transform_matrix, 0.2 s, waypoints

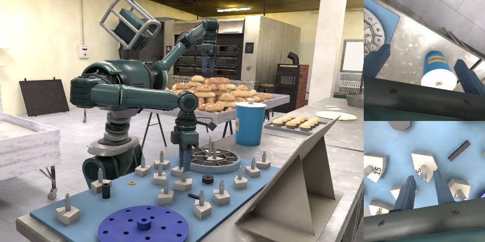R 462 -356 91, 0 -1 -100, 64 -76 0, 31. L 356 218 375, 0 0 -100, 0 100 0, 110. Base. Camera 781 -1221 436, -35 91 -21, 93 37 3
right matrix: 0.764 0.645 0.000 0.462 0.645 -0.764 -0.006 -0.356 -0.004 0.005 -1.000 0.091; gripper: 0.031
left matrix: -1.000 -0.002 0.001 0.356 -0.002 1.000 -0.001 0.218 -0.001 -0.001 -1.000 0.375; gripper: 0.110
base: 0.000 0.000 0.000

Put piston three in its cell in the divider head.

right matrix: 0.770 0.639 0.000 0.461 0.639 -0.770 -0.006 -0.356 -0.004 0.004 -1.000 0.061; gripper: 0.026
left matrix: -1.000 -0.002 0.001 0.356 -0.002 1.000 -0.001 0.217 -0.001 -0.001 -1.000 0.375
